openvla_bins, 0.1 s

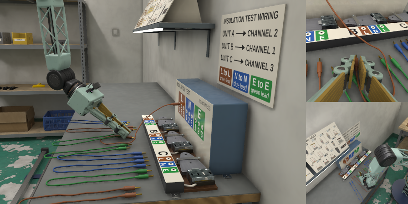R -117 119 1074, 77 64 -6, -27 23 -93, 11. Base. Camera 404, 1 -97 -24

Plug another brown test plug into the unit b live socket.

128 128 128 128 128 128 0 128 128 128
